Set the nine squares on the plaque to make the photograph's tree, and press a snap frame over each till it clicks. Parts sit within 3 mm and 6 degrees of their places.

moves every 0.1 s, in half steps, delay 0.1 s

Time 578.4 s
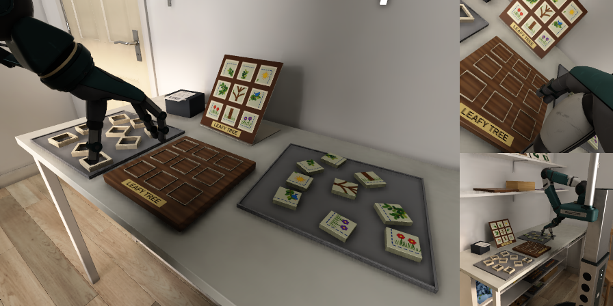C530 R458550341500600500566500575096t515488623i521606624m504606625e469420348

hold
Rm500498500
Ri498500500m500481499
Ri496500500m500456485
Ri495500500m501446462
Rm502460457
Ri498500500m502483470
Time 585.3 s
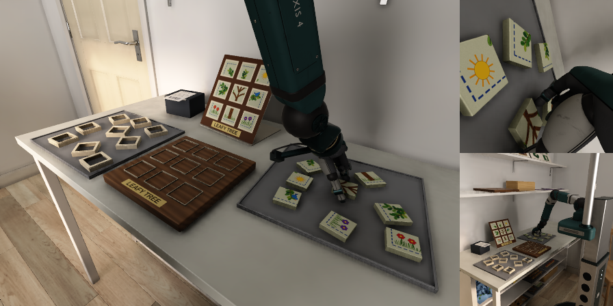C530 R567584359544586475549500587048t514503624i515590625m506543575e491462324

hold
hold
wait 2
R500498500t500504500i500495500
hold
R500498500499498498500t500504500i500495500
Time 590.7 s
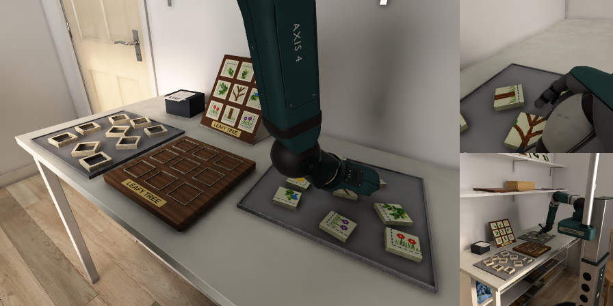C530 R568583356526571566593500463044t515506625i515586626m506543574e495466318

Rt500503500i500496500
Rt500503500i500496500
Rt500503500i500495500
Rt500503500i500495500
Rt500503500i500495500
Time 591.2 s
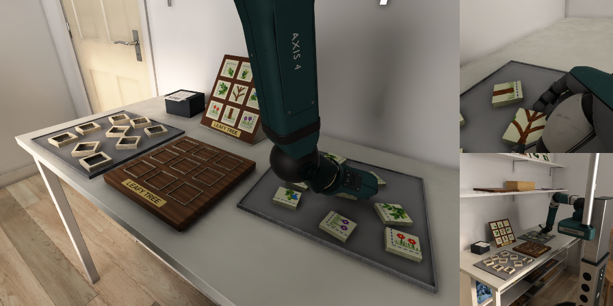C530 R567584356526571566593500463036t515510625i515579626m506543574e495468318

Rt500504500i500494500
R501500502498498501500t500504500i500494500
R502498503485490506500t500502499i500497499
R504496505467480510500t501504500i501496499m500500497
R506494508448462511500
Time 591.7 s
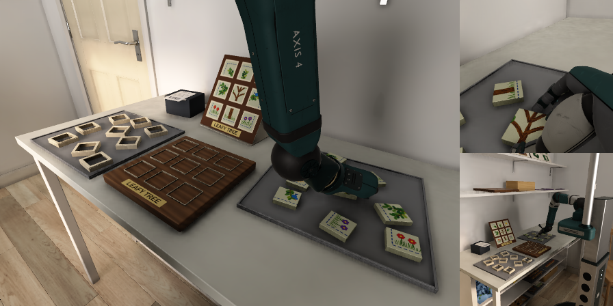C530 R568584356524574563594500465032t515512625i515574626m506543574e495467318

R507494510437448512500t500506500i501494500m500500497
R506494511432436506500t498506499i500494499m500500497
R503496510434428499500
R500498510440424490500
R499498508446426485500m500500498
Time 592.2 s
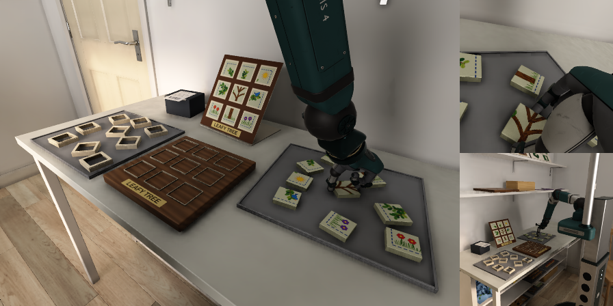C530 R568584357498598521599499513031t515513624i515573625m506544569e493462319

R496498508458438484500
R498500507471454484500
R498500504486474491500
hold
R500500500
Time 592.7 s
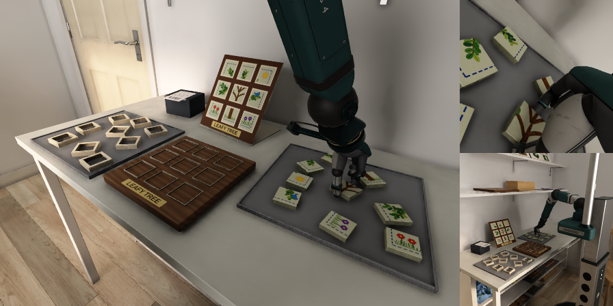C530 R568584357509599488582500558031t515513624i515573625m506544567e492462321

R500502500500500500500
hold
R500498500
R499484498
R494466499
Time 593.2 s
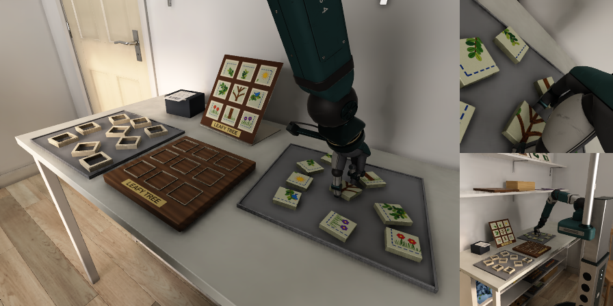C530 R568584358509599488581500558031t515513624i515573625m506544567e492462322

R471446504501498502500
R438434511
R400436520502494506500
R371448524503492508500
R355468526502490509500
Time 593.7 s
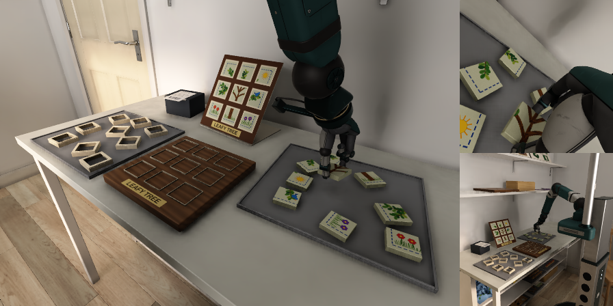C530 R556571360508599489580500560031t515513624i515573625m506543567e487445323

R350486527502490509500
R352496528502488509500
R350500530503486508500
R347504529502484509500
R348510531502484509500
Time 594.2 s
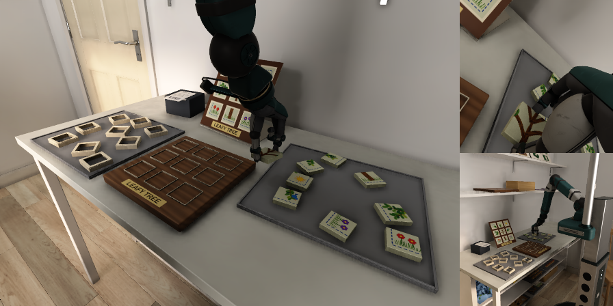C530 R519566366503600492574503568031t515513624i515573625m506543567e475430330

R351516531502482509500
R357522529502482509500
R381528524500484507500
R409530518501486504500
R447520512
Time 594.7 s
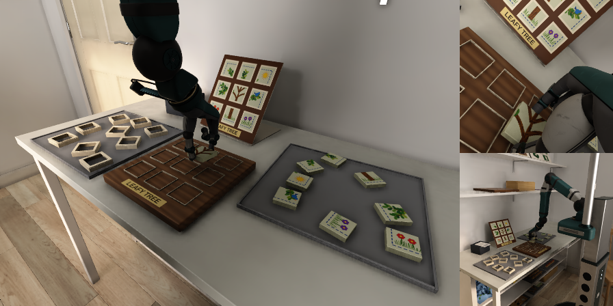C530 R484571373498600493562507578031t515513624i515573625m506543567e463429342

hold
R495500504501500502500
hold
hold
hold
R491506504
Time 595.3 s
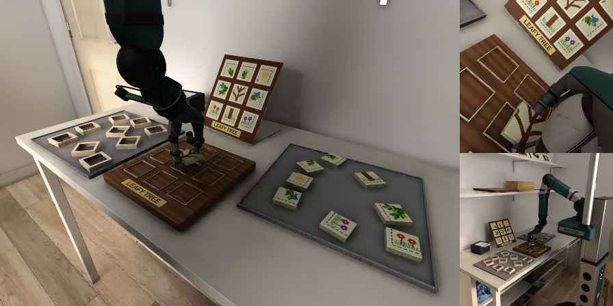C530 R477573374497600494559507580031t515513624i515573625m506543567e460431346

R486514508500498503500
R488522507
R494524502
R498520501
R501512502
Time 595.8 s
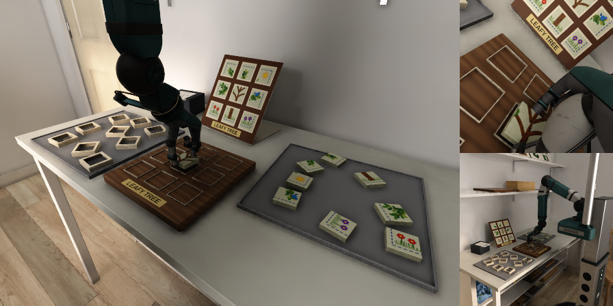C530 R475577375495600494559508581031t515513624i515573625m506543567e460434348

R500504503
R499502506503500500500
R498502504506500498500
R499504498508500494500
R498504497508500494500
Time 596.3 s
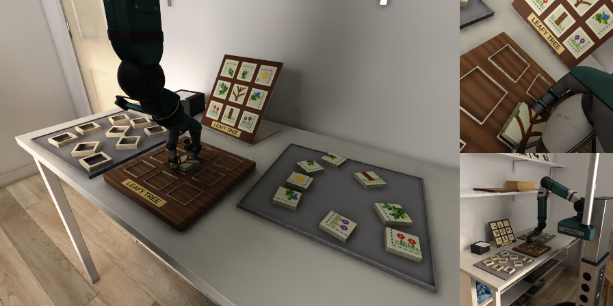C530 R475579376496600495559506581031t514512624i515573625m506543567e460436349

R499504496506500495500
hold
hold
hold
R500502500t500503500i500498500
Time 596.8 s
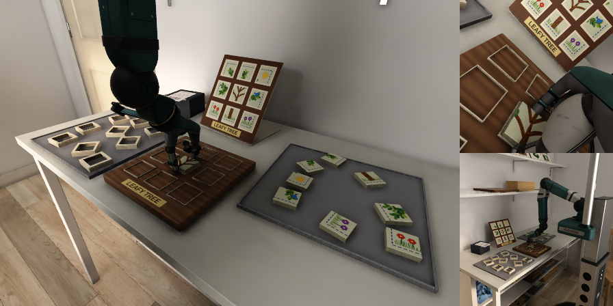C530 R475579376500600500559500581031t514512624i515573625m506543567e461438350

Rt500499500i500499500
Rt500498500i500502500
R500498500t500496500i500504500
R500494500t500493500i500512500m500500502
R500488500t501496500m500500504
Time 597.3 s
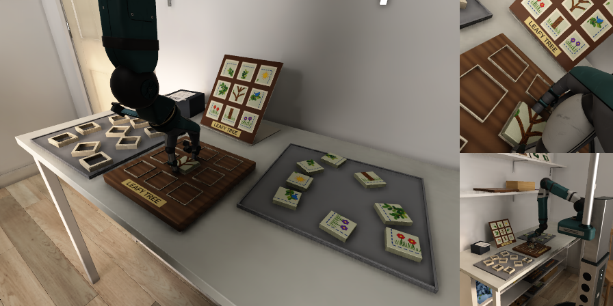C530 R475579376500600500559500581035t514510624i515575625m506543567e461438350

R500478500t501500500i500506500m500500505
R503470498m500500504
R528464487495498494500m500500503
R558464474490494487500t500501500
R593468461487490480500
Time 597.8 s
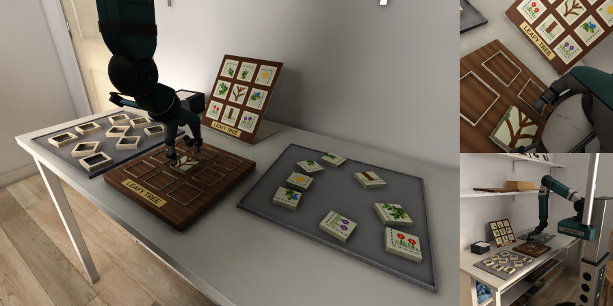C530 R477573375501600499558500581042t515507624i515585625m506543573e460433347

R620474450484488475500
R634488442481488472500
R637500440482488469500
R638518437483490468500
R633536438483492468500
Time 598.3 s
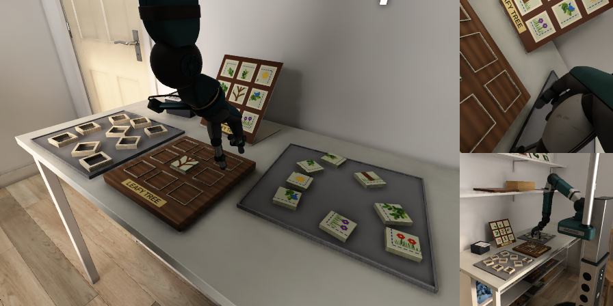C530 R507568362524596486550500586042t515508624i515585625m506543574e472430333

R613552448485494474500
R585558459490496480500
R545540477494498489500
R516516491
R503502498500500497500
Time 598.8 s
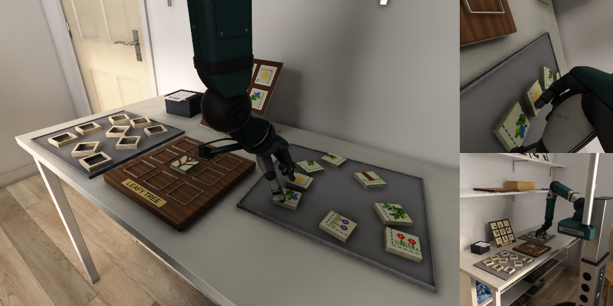C530 R532579351542588478546501589042t515508624i515585625m506543574e485444327

hold
hold
R500508500t500505500i500495500
R500518500
R500522500t500505500i500495500
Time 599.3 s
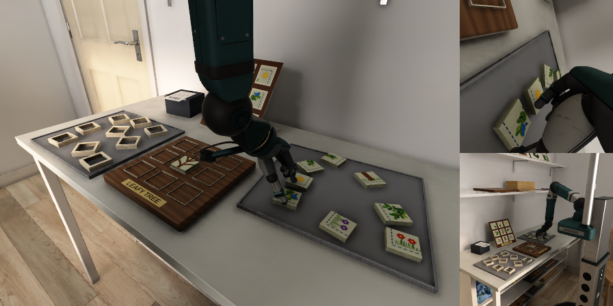C530 R533580350543587478546500589040t515509624i515584625m506543574e485445327

R500520500t500504500i500495500
R500512500t500504500i500495500
Ri500495500
Rt501500500i500499500
R498502501499498498500t501504500i501496500m500500499
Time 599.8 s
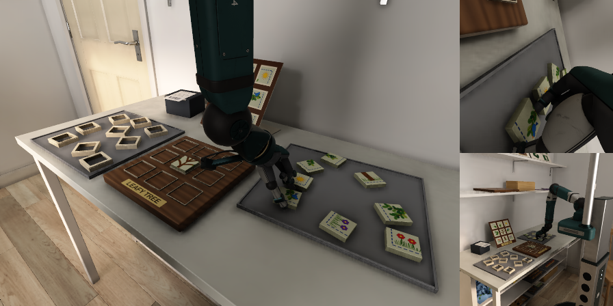C530 R533584350544587478546500589031t515514624i515577625m506543574e486449327

R497502500496492491500m500500497
R494502499492484483500t500505500i501495500
R494502499490482477500t500505500i501494499m500500497
R496504501490482477500m500500497
R497502500494488485500m500500497
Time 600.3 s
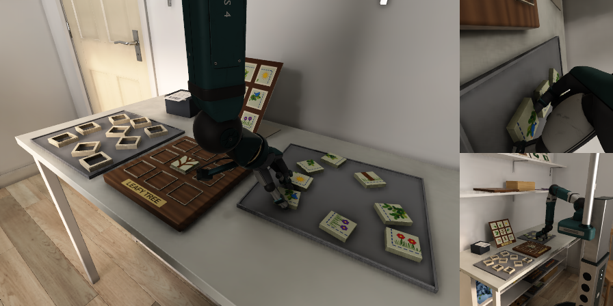C530 R532584350556580479536500593030t515515624i515576626m506543570e487451328

hold
R500500500
hold
Rt500504500i500497500
R500502500t500501500i500499500
Rt500499500i500501500
Rt500497500i500503500
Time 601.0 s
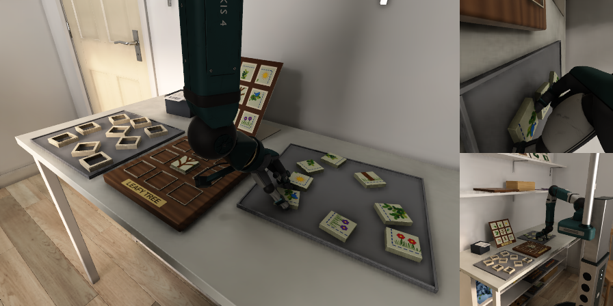C530 R532584350560577479533500595031t515514625i515576625m506543568e487453329

R500498500t500495500i500505500
R500494500t500493500i500508500m500500503
R503488500502502503500t500497500m500500505
R504478499509516518500
R507472500516532535500m500500503
